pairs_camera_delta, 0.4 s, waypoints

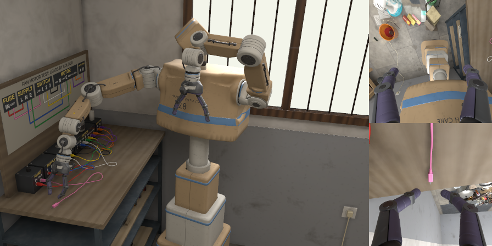R -573 312 1587, -23 97 0, 88 21 -42, 40, tips 0 -28 146, 0 28 147. L 26 -33 1457, -3 92 38, -90 -19 40, 126, tips 0 75 146, 0 -74 147. Base. Camera 981, 3 -92 -38

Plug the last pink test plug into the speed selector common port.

R: position x=-1 y=+28 z=+14 rotation rx=+0.1 ry=-1.2 rz=-0.1 grip=-12 thumb thumb_x=+0 thumb_y=+6 thumb_z=+0 index index_x=+0 index_y=-7 index_z=+0 | L: position x=+0 y=+1 z=-1 rotation rx=+0.1 ry=+0.0 rz=+0.0 | base forward=+0 left=+0 turn_left=+0.0
